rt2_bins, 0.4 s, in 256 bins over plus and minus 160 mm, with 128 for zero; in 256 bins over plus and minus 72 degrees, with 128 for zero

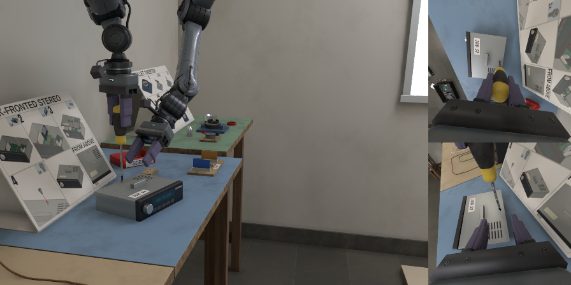R 329 -51 920, 38 71 -59, 88 -47 0, 50. L 361 8 1037, 0 1 -100, 85 -53 -1, 30. Base. Camera 89 1158 1262, 2 -97 -23, -100 -3 1

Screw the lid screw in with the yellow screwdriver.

0 128 128 128 128 128 128 121 128 128 128 128 129 39 254 128 128 128
